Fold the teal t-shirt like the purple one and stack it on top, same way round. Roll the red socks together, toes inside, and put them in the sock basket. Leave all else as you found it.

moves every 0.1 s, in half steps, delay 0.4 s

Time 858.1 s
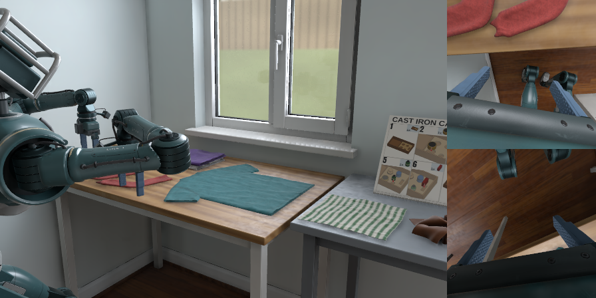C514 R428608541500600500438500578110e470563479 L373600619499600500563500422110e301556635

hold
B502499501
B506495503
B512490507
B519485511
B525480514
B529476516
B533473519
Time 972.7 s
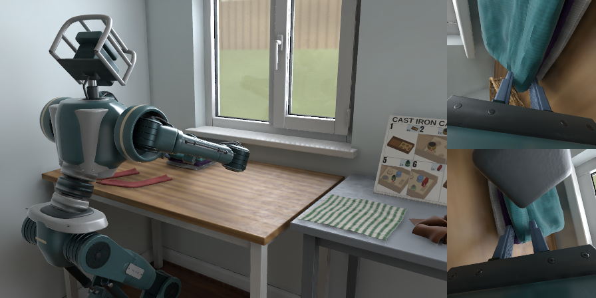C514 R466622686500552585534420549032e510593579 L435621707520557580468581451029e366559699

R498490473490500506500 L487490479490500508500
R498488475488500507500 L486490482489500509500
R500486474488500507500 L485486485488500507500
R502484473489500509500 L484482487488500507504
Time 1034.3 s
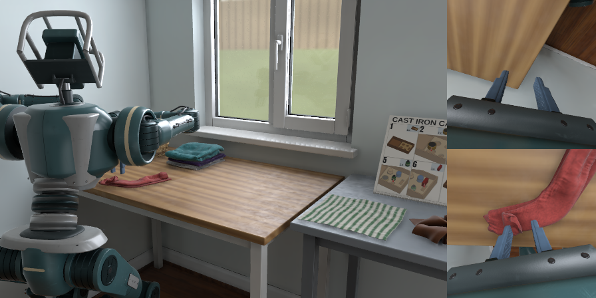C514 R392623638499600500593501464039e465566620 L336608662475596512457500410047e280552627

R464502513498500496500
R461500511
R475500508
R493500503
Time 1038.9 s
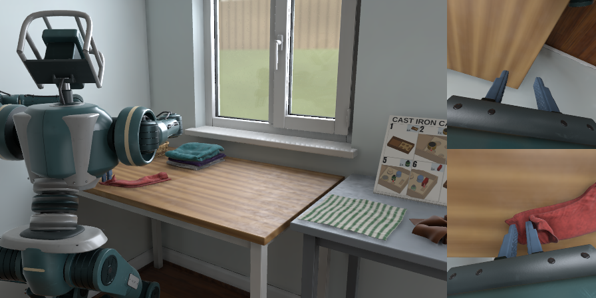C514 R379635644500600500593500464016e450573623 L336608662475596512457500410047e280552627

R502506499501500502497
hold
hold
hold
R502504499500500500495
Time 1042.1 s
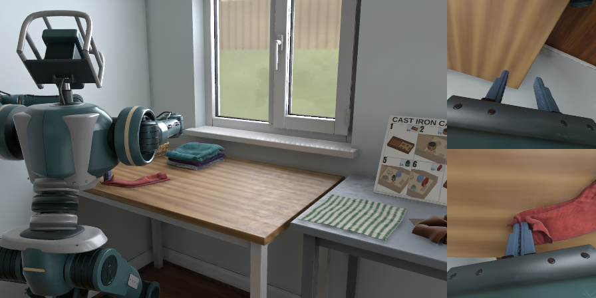C514 R379635643500600501593501464002e451573623 L336608662475596512457500410047e280552627

R504484498505500513500
R506484498508500519500
R507486497508500525500
R509488496509500527500
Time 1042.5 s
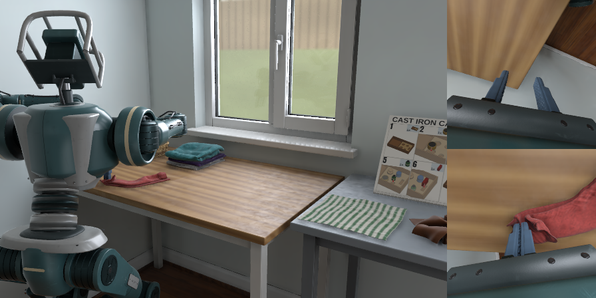C514 R380632643493600503593508464002e456572622 L336608662476596512457500410047e280552627

R509488496510500529500
R511492495511500528500
R511496495511500528500
R511498495510500529500
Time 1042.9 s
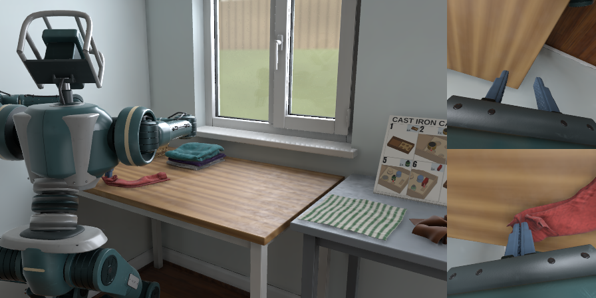C514 R381629643478597508591523465002e464573620 L336608662476596512457500410047e280552627

R509500496509500527500
R509502496511500526500
R509504496510500524500
R511506495509500522500
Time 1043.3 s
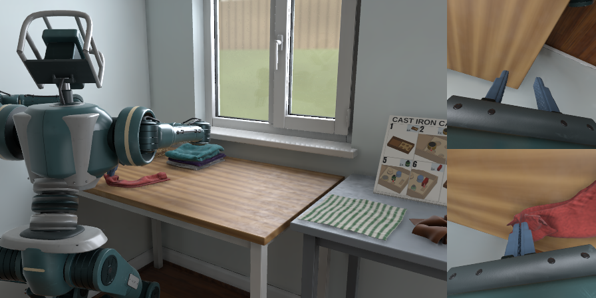C514 R383627642458589516583545468002e477578613 L336608662476596512457500410047e280552627

R509506496508500520500
R507506497506500519500
R507506497507498517500
hold
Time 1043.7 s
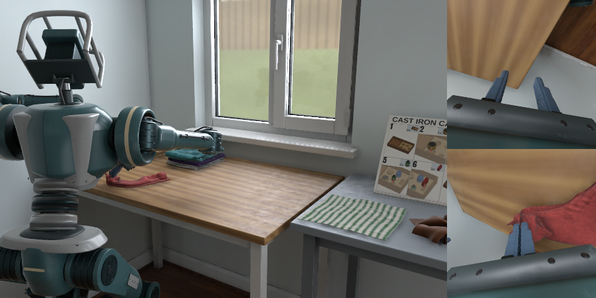C514 R386628641441577523572564472002e489586603 L336608662476596512457500410047e280552627

R502502499
hold
hold
hold
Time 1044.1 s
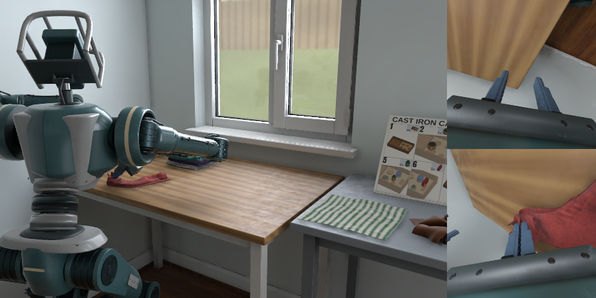C514 R387629640432569526564573476002e493590597 L336608662476596512457500410047e280552627

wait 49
R504502498
R508504494501502502500
R510504494
R509502496
R507500497498500501500e507494495
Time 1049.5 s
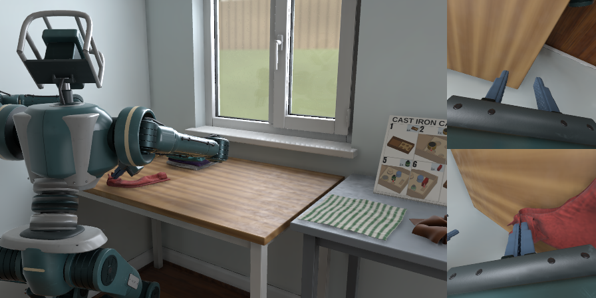C514 R387629640432569526564573476002e494590596 L336608662476596512457500410047e280552627

R506500498498500501510e504492498
R504500498498500494505e497490508
R502502499495500487505
R502502499494500485500
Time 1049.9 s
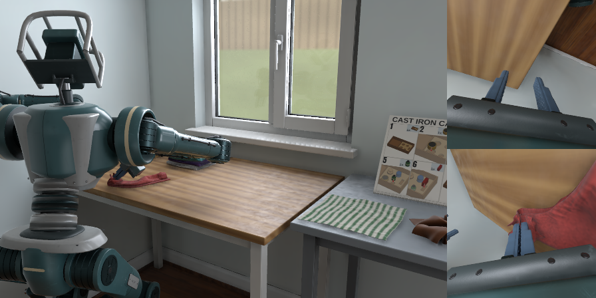C514 R389630639432568527563573475002e495590594 L336608662476596512457500410047e280552627

R502500499494500485500
R502500499492500480500
R502500499491500473500
R504500498490500471500
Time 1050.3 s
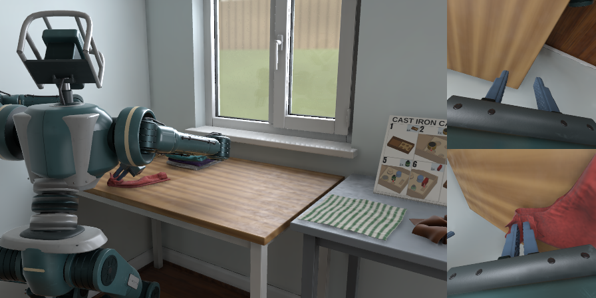C514 R390630639437574524569568473008e494587597 L336608662475596512457500410047e280552627

R504502498489500472504
R504502498489500472500
R504502498489500472500
R507502497490500476500
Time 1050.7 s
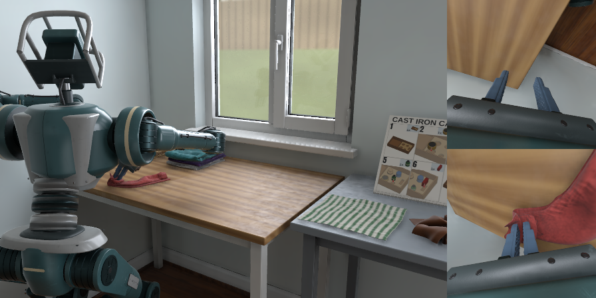C514 R391630638452585519580552469008e489583604 L336608662475596512457500410047e280552627

R509502496492500481500
R511502495493500483500
R513500495493500483500
R515500494495500483500
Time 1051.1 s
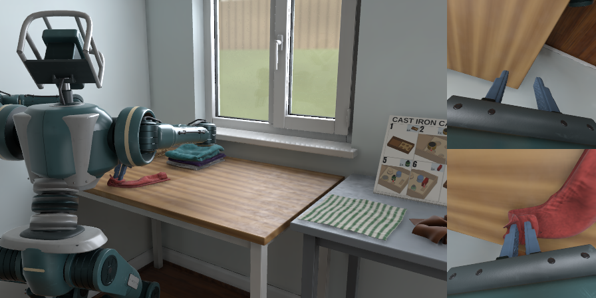C514 R391630638468594512588534466012e482579610 L336608662475596512457500410047e280552627

R515502494493500483500e485480511
R513502495493500483500
R511500495493500483505
R506494498495500489500
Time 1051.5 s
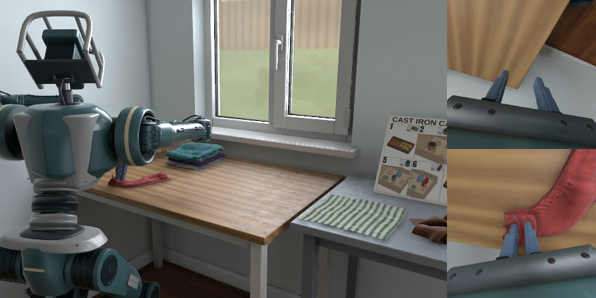C514 R394630637481598507591520464012e478575613 L336608662475596512457500410047e280552627

R502486499497500493507
R499476498498500494500
R500472500498500494505
R500472500498500494500
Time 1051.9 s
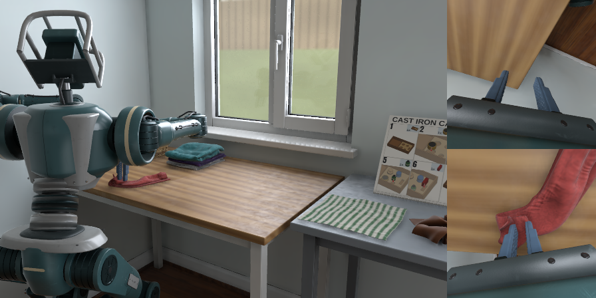C514 R397631636493600502593507464017e474572616 L336608662475596512457500410047e280551627

R497476499498500494504
R492482501
R489488505500500500504
R479490506500500500500
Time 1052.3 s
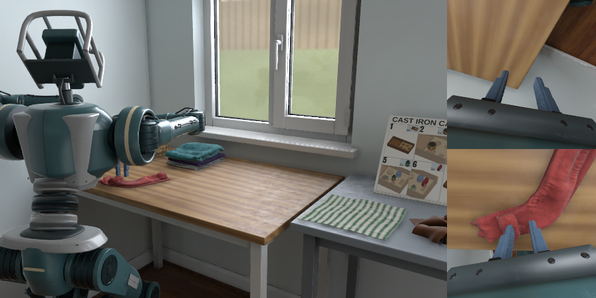C514 R397625636498600500593502463028e472568617 L336608662475596512457500410047e280551627

R471492510500500500504
R468494511
R468496511
R479498506
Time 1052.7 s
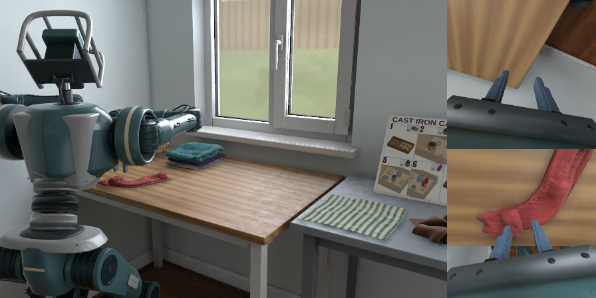C514 R395622636499600499593500463036e469566618 L336608662475596512457500410047e280551627

R493500503
hold
R500500500
R498500501500500500497
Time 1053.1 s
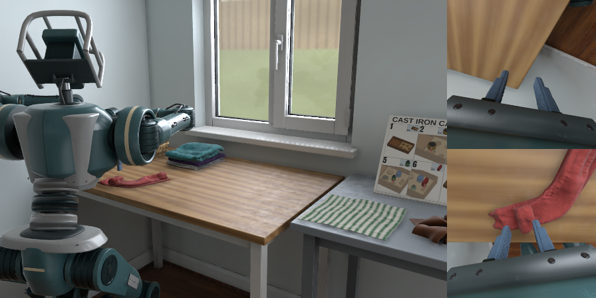C514 R388620638499600499593500463040e462565620 L336608662475596512457500410047e280551627

R491502504500500500497
R481506508
R477510512
R475512512502500499495
R475514512
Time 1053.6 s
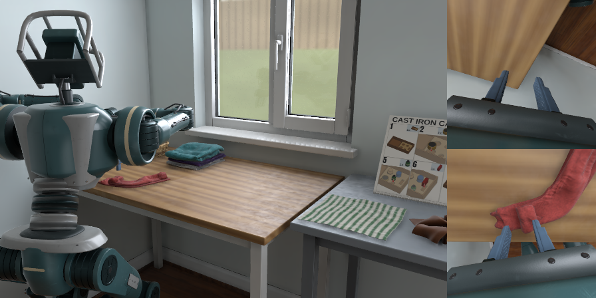C514 R388620639499600499593500463037e461565621 L336608662475596512457500410047e280551627

R477516512500500500496
R480518508500498500500
R485518506
R492520506
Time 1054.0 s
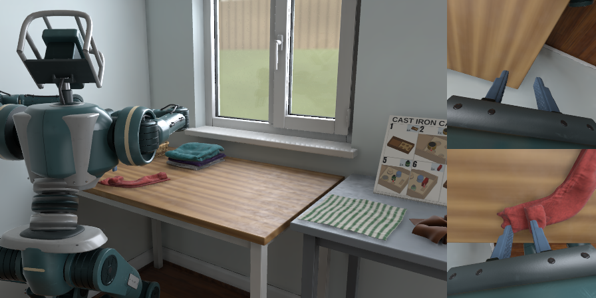C514 R382623641500600500593500463032e454566622 L336608662475596512457500410047e280551627

R495522504
R496524500
R496524500
R498522501
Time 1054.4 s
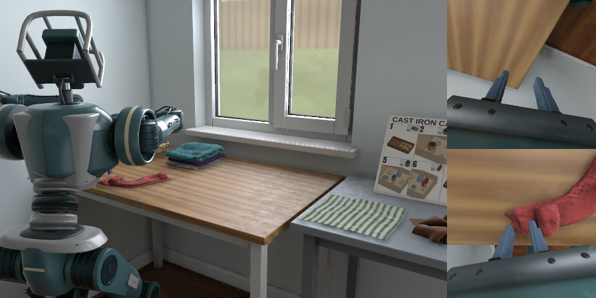C514 R379626643500600500593500464028e451568623 L336608662475596512457500410047e280551627

R501518502
R500512500
hold
hold
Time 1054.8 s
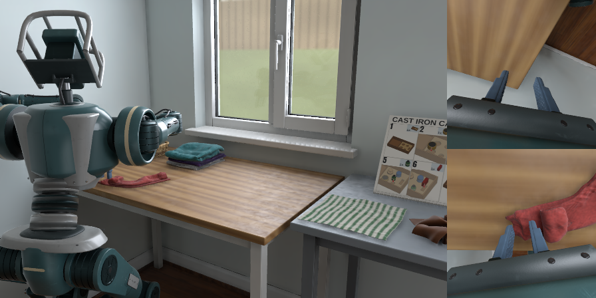C514 R378632644500600500593500464028e450571623 L336608662475596512457500410047e280551627

hold
hold
hold
R501502502
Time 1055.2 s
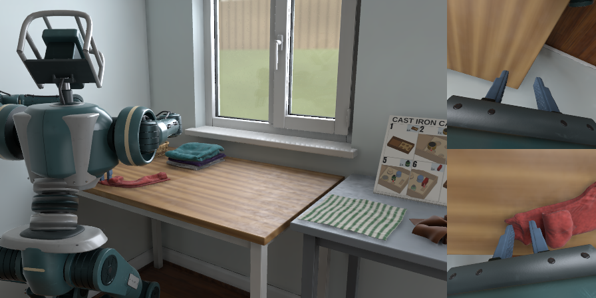C514 R378634644500600500593500464028e450572623 L336608662475596512457500410047e280551627

R500504500
R500506500
R500506500
R500506500
R500506500500500500495
R502506499
R502506499500500500494
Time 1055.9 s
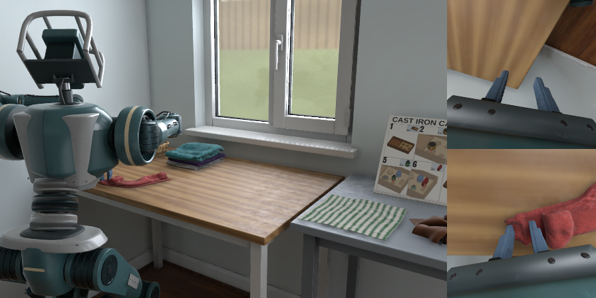C514 R378635644500600500593500464028e450573623 L336608662475596512457500410047e280551627

R504506498
R504506498500500500494
hold
R502506499500500500497
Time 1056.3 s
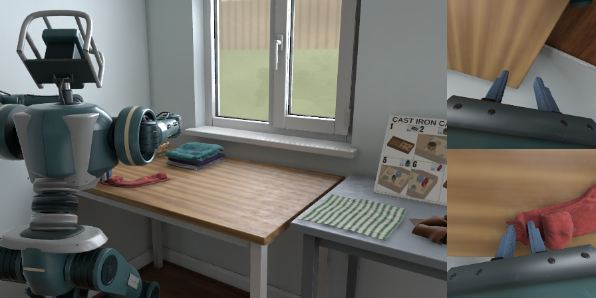C514 R378635644500600500593500464023e450573623 L336608662475596512457500410047e280551627

R504504498
R504506498500500500495
R504506498
R504506498
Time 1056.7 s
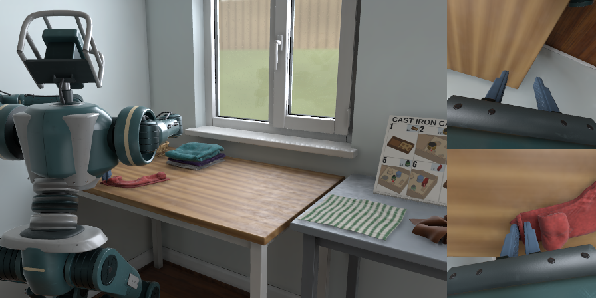C514 R378635643500600500593500464012e450573623 L336608662475596512457500410047e280551627

hold
hold
hold
hold
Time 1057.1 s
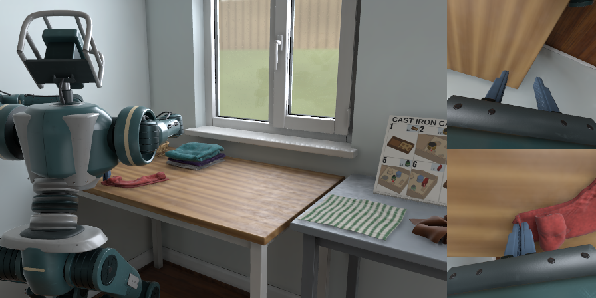C514 R379635643500600501593500464003e451573623 L336608662475596512457500410047e280551627

hold
R504498498500500500500
R506490498502500504500
R507482497500500506500
R507478497500500506500
R507480495503500507500
R509482496503502507500
